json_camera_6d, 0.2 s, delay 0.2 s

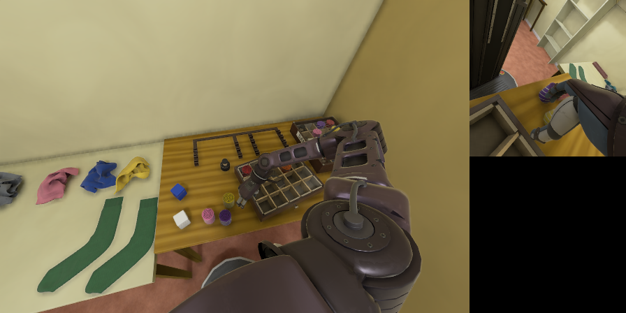R 57 184 659, 1 63 78, -78 49 -39, 61, tips 12 3 104, 20 76 105, 5 76 105, -9 34 56, -18 33 50. Base. Camera 1547, 0 -63 -78
{"arm": {"position": [0.057, 0.184, 0.659], "rotation": [0.623, 0.607, -0.494, -0.783, 0.489, -0.386], "gripper": 0.061, "thumb": [0.012, 0.003, 0.104], "index": [0.020, 0.076, 0.105], "middle": [0.005, 0.076, 0.105], "ring": [-0.009, 0.034, 0.056], "little": [-0.018, 0.033, 0.050]}, "base": [0.000, 0.000, 0.000]}

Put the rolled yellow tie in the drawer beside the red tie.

{"arm": {"position": [-0.018, 0.170, 0.681], "rotation": [0.418, 0.706, -0.571, -0.909, 0.325, -0.262], "gripper": 0.062, "thumb": [0.013, 0.002, 0.104], "index": [0.020, 0.077, 0.105], "middle": [0.005, 0.076, 0.105], "ring": [-0.009, 0.034, 0.055], "little": [-0.017, 0.033, 0.050]}, "base": [0.000, 0.000, 0.000]}
